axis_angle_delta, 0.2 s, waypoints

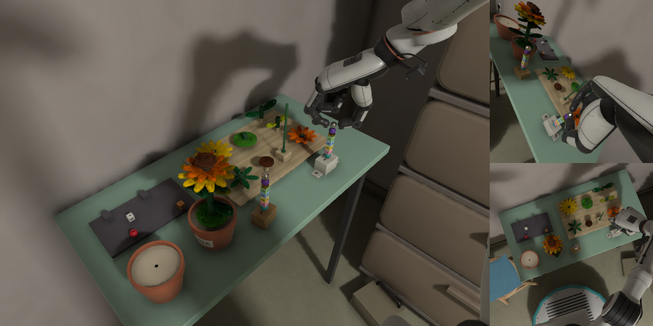R 520 -406 891, 0 0 -100, 84 54 0, 7, tips 24 46 155, 27 85 157, 9 63 99, -14 59 88, -31 58 80. Base. Camera 156 181 1368, 57 -48 -67, -65 -76 -2

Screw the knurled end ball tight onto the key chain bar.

position: 0.1 0.0 0.0; rotation: 0.19 -0.35 0.92 0.7; gripper: 0.0; thumb: -1.2 0.9 -0.1; index: 1.0 -0.9 -0.1; middle: 0.0 0.0 -0.1; ring: 0.0 0.0 0.0; little: 0.1 0.0 0.0
base: 0.0 -0.1 0.0
